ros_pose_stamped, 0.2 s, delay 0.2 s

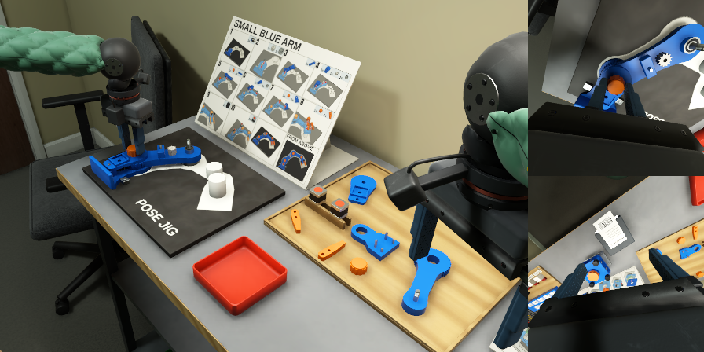R 525 -330 299, 0 0 -100, 32 95 0, 110. L 592 460 70, 0 0 -100, 27 -96 0, 31. Base. Camera 161 -435 663, 56 59 -58, 73 -68 1
right_pose: {position: {x: 0.5255, y: -0.3299, z: 0.2990}, orientation: {x: -0.160, y: -0.987, z: 0.002, w: 0.000}}
right_gripper: {position: 0.1100}
left_pose: {position: {x: 0.5916, y: 0.4600, z: 0.0698}, orientation: {x: 0.990, y: 0.139, z: -0.002, w: 0.001}}
left_gripper: {position: 0.0306}
base: {forward: 0.0000, left: 0.0000, turn_left: 0.000}

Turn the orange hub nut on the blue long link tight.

right_pose: {position: {x: 0.5254, y: -0.3295, z: 0.2996}, orientation: {x: -0.160, y: -0.987, z: 0.002, w: 0.000}}
left_pose: {position: {x: 0.5915, y: 0.4601, z: 0.0691}, orientation: {x: 0.985, y: -0.171, z: -0.002, w: 0.002}}
left_gripper: {position: 0.0000}
base: {forward: -0.0001, left: 0.0000, turn_left: 0.001}
